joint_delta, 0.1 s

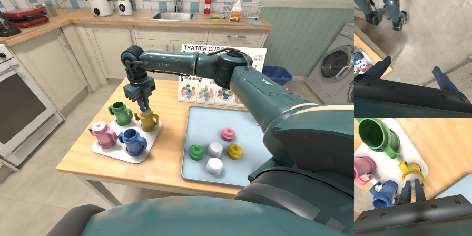R joints 84 29 -86 73 -96 90 26, 559 -167 127, 0 0 -100, 31 -95 0, 11. L joints 21 110 14 123 -53 108 -143, 261 361 372, 0 0 -100, 0 100 0, 110. Torso joints 343. Base. Head -32 45. Camera 98 -43 523, 60 -37 -71, -53 -85 0

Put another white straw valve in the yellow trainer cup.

R498500499500499497500519 L498501501499500499499500 B500500500
